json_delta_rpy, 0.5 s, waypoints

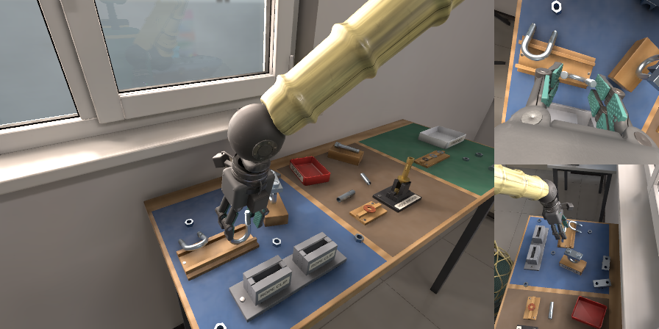R 622 95 85, 25 4 -97, 16 -99 0, 57. Camera 238 228 465, 80 -31 -51, -36 -93 -1

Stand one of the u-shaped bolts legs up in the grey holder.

{"arm": {"position": {"x": -55.9, "y": -6.8, "z": 46.3}, "rotation": {"roll": -0.2, "pitch": 0.5, "yaw": 0.0}, "grip": 0.50}}
